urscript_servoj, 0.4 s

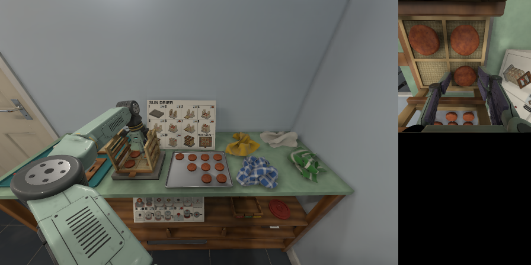R joints -62 105 95 67 67 90 -95, 783 261 72, 0 -12 -99, 100 -1 0, 57. Torso joints 613. Base. Camera 245 -2 542, 84 -2 -55, -2 -100 0
servoj([-1.0751, 1.8329, 1.6662, 1.1777, 1.1715, 1.5778, -1.6571])
rq_move(134)
set_torso([0.613])
set_base([0.000, 0.000, 0.0000])

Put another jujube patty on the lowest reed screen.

servoj([-1.0646, 1.8642, 1.6477, 1.1463, 1.1512, 1.6164, -1.6471])
